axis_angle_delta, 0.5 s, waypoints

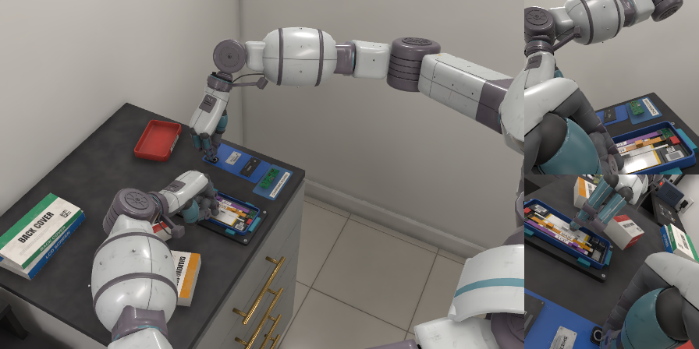R 803 -191 922, 1 2 -100, 12 99 2, 0, tips 20 50 154, 25 67 156, 8 56 79. L 695 -28 928, -25 -39 -89, -11 92 -37, 0, tips 29 -55 100, 27 -53 150, 9 -54 93. Base. Camera 217 628 1911, 32 -60 -73, -88 -47 0

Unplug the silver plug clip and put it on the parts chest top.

right position: 0.4 0.1 -0.5; rotation: -0.37 0.91 -0.20 0.2; gripper: 0.1; thumb: 0.2 1.0 -0.3; index: 0.2 -1.0 -0.3; middle: 0.0 0.0 0.0
left position: 0.0 0.2 -2.6; rotation: 0.93 0.36 -0.05 0.7; thumb: 0.0 0.0 0.0; index: 0.1 0.6 -0.2; middle: 0.0 0.0 -0.1
base: 0.0 0.0 0.0
